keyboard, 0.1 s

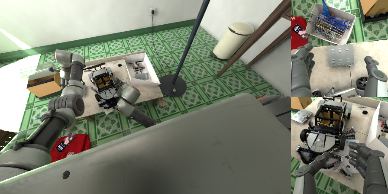R -181 579 383, -47 68 57, 73 -7 68, 45, tips 0 -32 145, 23 30 146, 0 30 146, -23 30 146. L -570 591 451, -41 91 -11, -11 8 99, 126, tips 0 73 145, 23 -71 147, 0 -71 147, -23 -71 147. Base. Camera 714, 0 87 49, 100 0 0

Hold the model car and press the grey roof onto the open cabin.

R> f9 L> f10
